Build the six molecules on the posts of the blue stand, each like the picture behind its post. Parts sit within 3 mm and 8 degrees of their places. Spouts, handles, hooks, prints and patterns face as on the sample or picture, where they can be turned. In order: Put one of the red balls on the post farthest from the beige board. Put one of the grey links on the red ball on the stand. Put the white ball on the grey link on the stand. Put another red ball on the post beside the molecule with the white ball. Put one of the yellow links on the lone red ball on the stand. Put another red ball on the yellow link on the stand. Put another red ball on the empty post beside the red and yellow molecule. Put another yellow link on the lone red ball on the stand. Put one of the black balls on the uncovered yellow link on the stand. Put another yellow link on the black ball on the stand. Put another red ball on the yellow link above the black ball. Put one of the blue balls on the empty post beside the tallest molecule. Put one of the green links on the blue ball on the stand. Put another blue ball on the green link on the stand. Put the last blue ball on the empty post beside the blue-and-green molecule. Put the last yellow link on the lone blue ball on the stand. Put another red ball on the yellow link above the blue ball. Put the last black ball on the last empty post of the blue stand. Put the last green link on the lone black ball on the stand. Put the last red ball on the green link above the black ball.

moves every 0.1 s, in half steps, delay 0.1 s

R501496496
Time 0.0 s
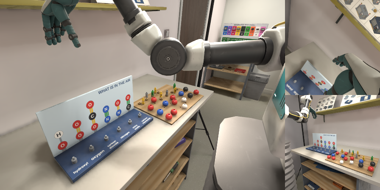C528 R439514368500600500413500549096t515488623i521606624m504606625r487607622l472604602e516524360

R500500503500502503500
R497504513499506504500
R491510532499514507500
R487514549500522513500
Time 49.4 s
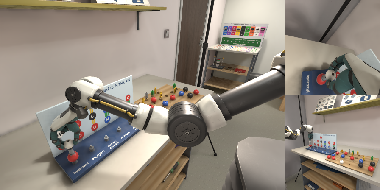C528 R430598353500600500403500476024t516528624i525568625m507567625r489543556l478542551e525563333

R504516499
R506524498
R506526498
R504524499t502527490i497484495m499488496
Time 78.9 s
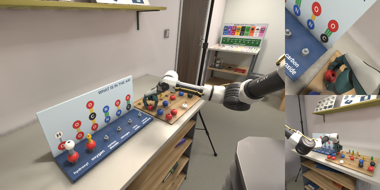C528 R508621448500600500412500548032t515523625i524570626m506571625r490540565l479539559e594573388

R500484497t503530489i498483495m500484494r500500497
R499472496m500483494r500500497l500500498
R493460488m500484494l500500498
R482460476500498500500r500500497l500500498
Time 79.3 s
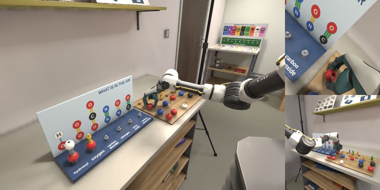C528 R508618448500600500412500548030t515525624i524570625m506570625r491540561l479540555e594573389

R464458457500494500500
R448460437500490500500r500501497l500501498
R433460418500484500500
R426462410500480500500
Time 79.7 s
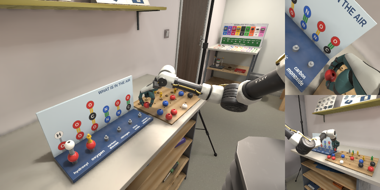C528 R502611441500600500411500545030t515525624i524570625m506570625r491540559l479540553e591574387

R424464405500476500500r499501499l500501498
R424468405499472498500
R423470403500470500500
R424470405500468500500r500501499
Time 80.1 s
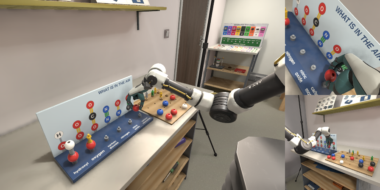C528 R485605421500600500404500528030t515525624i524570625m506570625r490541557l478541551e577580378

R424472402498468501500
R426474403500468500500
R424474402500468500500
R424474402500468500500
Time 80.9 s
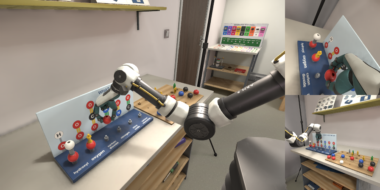C528 R456596384500600500401500488030t515525624i524570625m506570625r490542556l478541551e545577354

R439484423501488502500
R452486436501494502500
R466492453t502529490i497483495r500501499
R479496468
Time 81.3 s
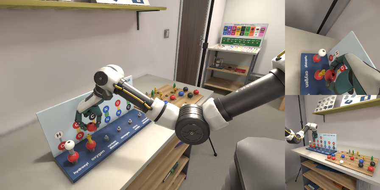C528 R445594371500600500402500481030t515525624i524570625m506570625r490542556l478541551e534572344

R492500484
hold
R500496497
R500496497500498500500
hold
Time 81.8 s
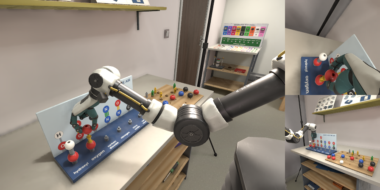C528 R442594368500600500402500481030t514525624i524569625m506570625r490543556l478541551e532570341

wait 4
R503496497
hold
Rt503528490
R502496499
hold
hold
R502502496
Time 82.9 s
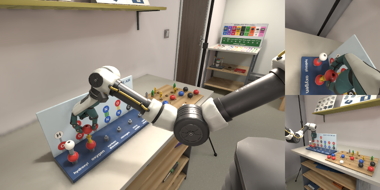C528 R442594368500600500402500480030t514525624i524569625m506570625r490543556l478541551e532570341

R502508496
R501512494
R502512496
R502510496
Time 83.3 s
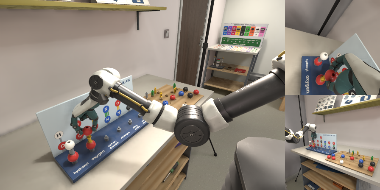C528 R442596367500600500402500480030t514525624i524569625m506570625r490543556l478541551e533571341

R503510497
hold
Rt503530489m500485495
hold
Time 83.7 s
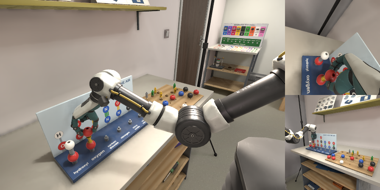C528 R442597367500600500402500480030t514525624i523569625m506570625r490543556l478541551e533571341

hold
R503512497
R505518496
R505526496
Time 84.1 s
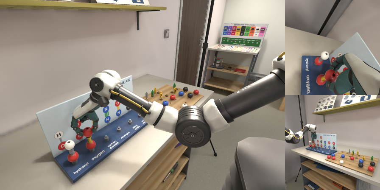C528 R442598367499600500402499480030t513525624i524569625m506570625r490543556l478541551e533571341

R506526498
R504524499
hold
R503508497
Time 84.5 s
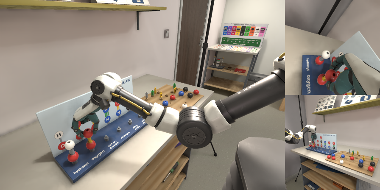C528 R442599367499600500402499480029t513525624i524569625m506570625r490543556l478541551e534572341

R503498497
R503496497
hold
hold
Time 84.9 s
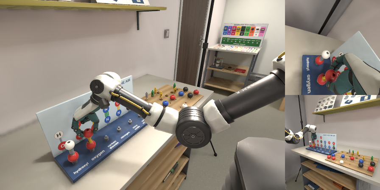C528 R442599367500600500402500480030t513525624i524569625m506570625r490543556l478541551e534572341

Rt504523493i498488497m500488496
R502496496t501508498i499496499m500496499
Rt500499500i500501500m500501500
R502492499t500497500i500503500m500503500
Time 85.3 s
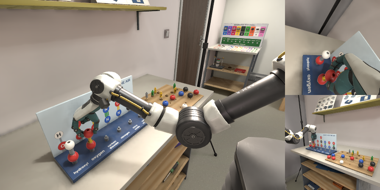C528 R442599367500600500402500480031t513524624i524569625m506570625r490543556l478541551e534572341

R502482499t500496500i500505500m500505500
R502468499t501491500i500509500m500509500r500498504l500500503
R505456503t501493500i500507500m500506500r500499503l500499503
R515452511500502500500t501496500i500503500m500503500r500498507l501498506
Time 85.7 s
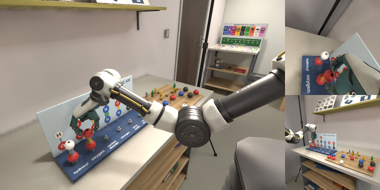C528 R442595367500600500402500480045t513517624i524576625m506578625r490542557l478541552e533571341

R531458531500506500500t501500500r500499504l500499504
R547464554500512500500l500500503
R567476575500520500500r500500502l500500502
R578486586500526500500r500500502
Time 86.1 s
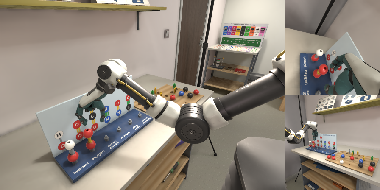C528 R449588375500600500401500485048t514515624i524578625m506579625r490540562l478540557e535572345

R582496588500532500500
R582500588500536500500r500500502l500500501
R580504584500540500500r500500502
R576506580500540500500
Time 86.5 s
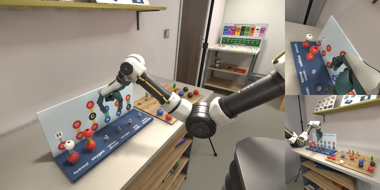C528 R465588393499600500400499507048t515516624i524578625m506579625r490540565l478540558e547578357

R571508574502540499500l501500501
R568508571500540497500
R566510568500540500500l501499501
R565510566500542500500
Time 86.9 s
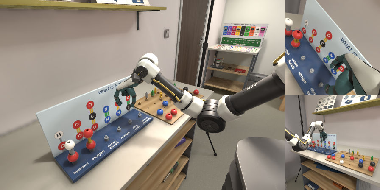C528 R478590407500600500406500534048t515516624i524578625m506579625r490540566l479540559e560581367

R566512565500540500500
R565510563502540499500
R564512562502540499500
R562512563500542500500
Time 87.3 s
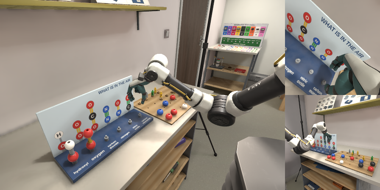C528 R491593420500600500418500558048t515516624i524578625m506579625r490540566l479539560e574581375

R562512563500540500500
R565514563500540500500
R566514565502540499500
R567514566502540499500
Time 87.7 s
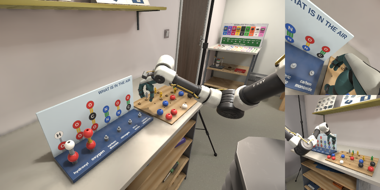C528 R503596433499600500437500578048t515516624i524578625m506579625r490540566l479539560e585578382

R570514569502542499500
R570516569500540500500
R574516574500540500500
R578516579500540500500
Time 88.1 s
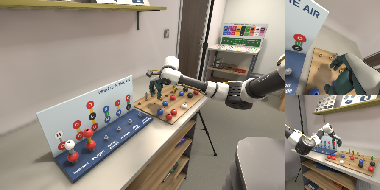C528 R516600447500600500460500592048t515516624i524578625m506579625r490540566l479539560e596573389

R581518583500538500500
R583518585502534499500
R580516582502528499500
R576514577502524499500
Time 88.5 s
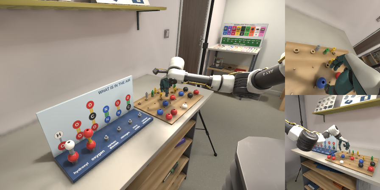C528 R532604463500600500484500599048t515516624i524578625m506579625r490540566l479539560e605564395

R566514565500516500500
R553510552
R539508535
R526506522
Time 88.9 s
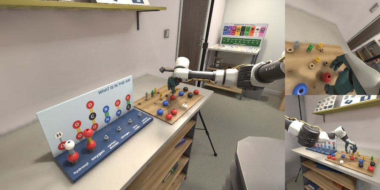C528 R543607475500600499493501600048t515516624i524578625m506579625r490540566l479539560e609557399

R514502507
R506498501
R500496497
hold
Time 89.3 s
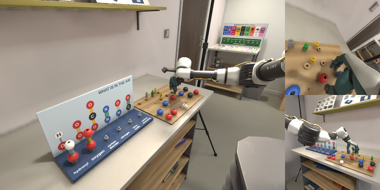C528 R547608478500600500493500600048t515516624i524578625m506579625r490540566l479539560e611555400

hold
hold
hold
R499496496
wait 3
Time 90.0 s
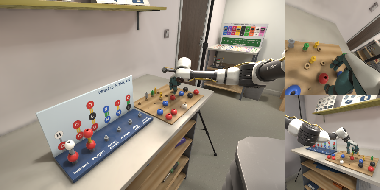C528 R546608478500600500493500600048t515516624i524578625m506579625r490540566l479539560e611555400

R499512498
R500526500
R500542500
R500544500
R499542498
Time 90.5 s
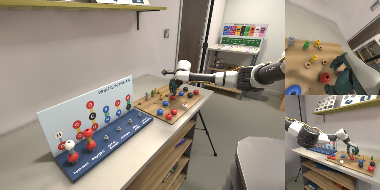C528 R546613479500600500493500600048t515516624i524578625m506579625r490540566l479539560e608559398

R500534497
R500522497
R502514496
R500504497
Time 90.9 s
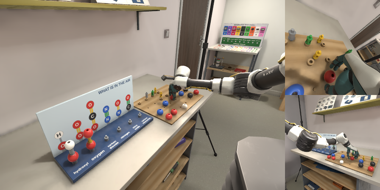C528 R546620479500600500493500600048t515516624i524578625m506579625r490540566l479539560e605565395

hold
hold
hold
Rt500512500i500488500m501488500
hold
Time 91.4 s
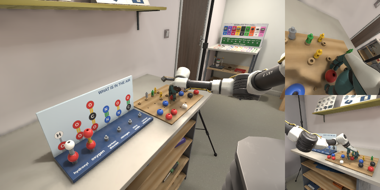C528 R546621479500600500493500600048t515516624i524578625m506579625r490540566l479539560e604565394

Rt500511500i500490500m500489500
Rt501506499i499498499m500499499r500500499l500500499
Rt502519495i499493498m499495497r500500497l500500498
Rt504530490i498488496m499489495l500500497
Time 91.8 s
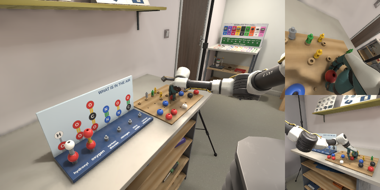C528 R546621479500600500493500600032t514522625i524569626m506570626r490540566l479539560e604565394

R500490497t503528490i498486496m499488495r500500497l501500497
R500476497t503529490i498482495m500484495r500500497
R496464493l501501497
R489458486r500500497
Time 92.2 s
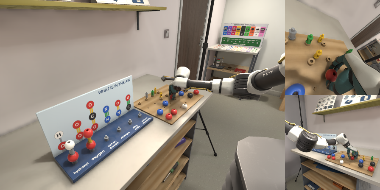C528 R546620478500600500493500600029t515526624i524570625m505570625r491540562l479539556e605565395

R469458471500498500500l500500498
R449456457500492500500i497484495r499500497l500500498
R431460438500484500500
R419466424500476500500
